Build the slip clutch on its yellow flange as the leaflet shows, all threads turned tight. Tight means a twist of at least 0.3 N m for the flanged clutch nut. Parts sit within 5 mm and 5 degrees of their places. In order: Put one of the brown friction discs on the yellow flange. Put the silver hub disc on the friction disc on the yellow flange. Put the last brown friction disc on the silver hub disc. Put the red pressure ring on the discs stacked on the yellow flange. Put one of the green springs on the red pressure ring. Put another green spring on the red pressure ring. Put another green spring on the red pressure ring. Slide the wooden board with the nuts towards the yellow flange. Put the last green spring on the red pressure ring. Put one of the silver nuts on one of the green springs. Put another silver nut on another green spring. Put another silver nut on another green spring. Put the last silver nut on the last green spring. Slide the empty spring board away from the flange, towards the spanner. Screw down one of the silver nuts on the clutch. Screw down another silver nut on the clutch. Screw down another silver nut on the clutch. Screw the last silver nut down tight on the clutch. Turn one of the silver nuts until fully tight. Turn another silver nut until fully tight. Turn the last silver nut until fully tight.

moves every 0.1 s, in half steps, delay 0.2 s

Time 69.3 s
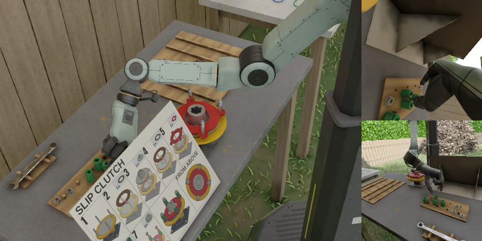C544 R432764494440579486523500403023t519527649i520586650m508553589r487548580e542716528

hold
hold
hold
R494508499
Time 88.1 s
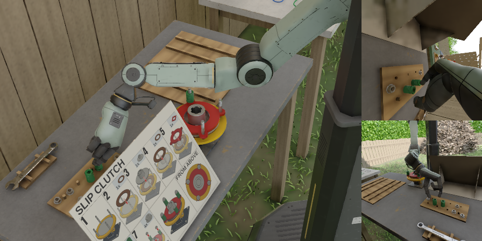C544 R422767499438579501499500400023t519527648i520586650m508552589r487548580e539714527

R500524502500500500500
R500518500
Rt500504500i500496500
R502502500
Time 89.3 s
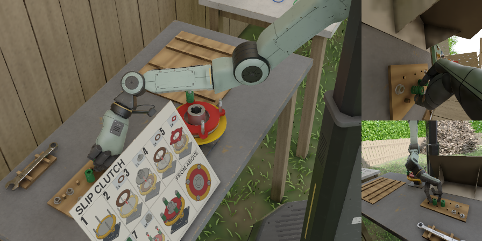C544 R421775498438579500500500400013t519534648i520578650m508552589r487548580e537712528

Rt500503500i500495500
Ri501495499m500500499
Rt501509498i502491497m500500496r500500497
Rt501515496i502487495r500500496
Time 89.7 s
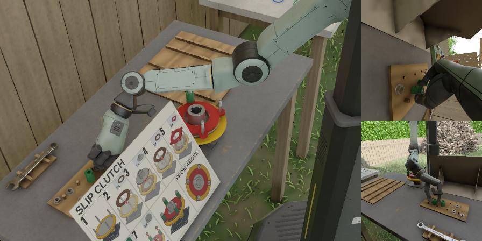C544 R421775498438579500500500400010t519535649i521575651m508552589r487548580e537712528

Rt502515496m500500496
Rt502516495i502487496m500500496r500500497
Rr500500497
Rt502516496m500500496r500500497
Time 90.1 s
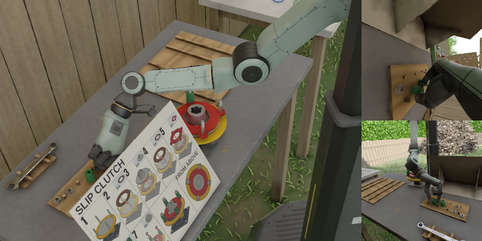C544 R421775498438579500500500400008t519536648i521573649m508553585r487548576e537712528

R500496500t502515496m500500496r500500497
R500478500r500501497
R502454502m500500497r500501497
R506438503t503515496m500500497r500501497
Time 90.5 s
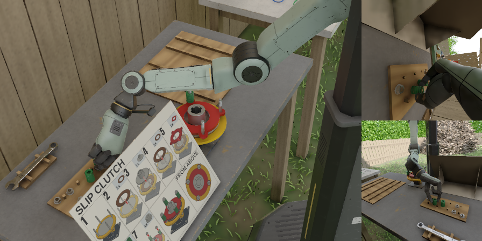C544 R421774498438579500500500400008t519536648i522574650m508553580r487549572e537712528

R515430509
R534438519500500498500m500501498r500501498
R553450532
R568452542
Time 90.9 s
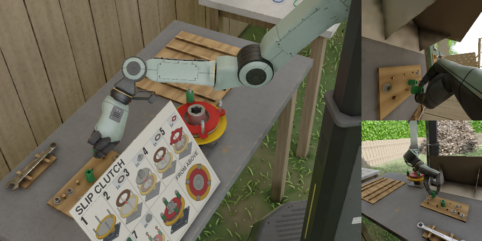C544 R424760500438579500500500400008t519536648i522574650m508553577r487550569e540715528

R580450547500500498500r499501499
R587450551
R591450552500498496500
R595450552
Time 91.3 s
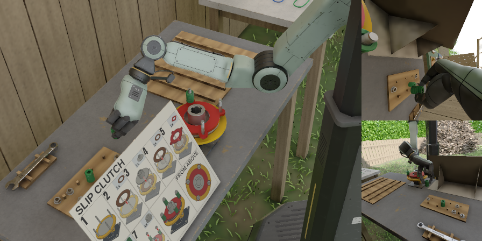C544 R440749509439579500500500400008t520536648i522574650m508554576r486551567e552723531

R598450548
R606454537502498496500
R612462522501498494500
R615472502
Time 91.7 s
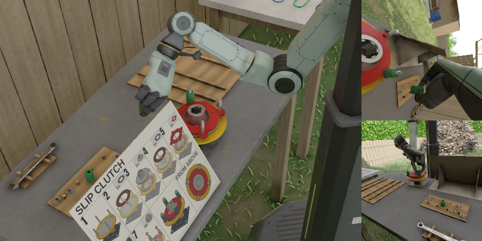C544 R462738519440580499501500400008t520536648i522574650m508554576r486551567e564730535

R615484480499498494500
R607496463
R592506450499498494500
R572512448499498494500
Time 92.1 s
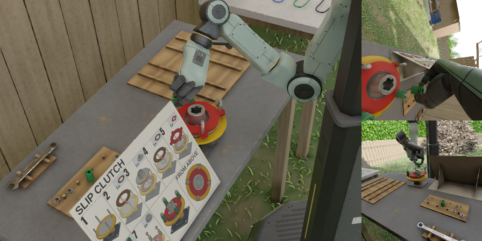C544 R487732518442582499502500400008t520536648i522574650m508554576r486551567e579735533

R551512458
R530508473500498498500
R511504489
R502502498
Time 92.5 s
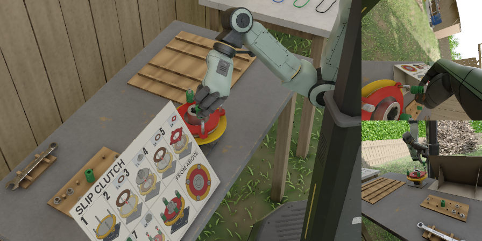C544 R502735507444583499503500400008t520536648i522574650m508554576r486551567e593738529

hold
hold
R502506500496500504500
R502512500495500510500
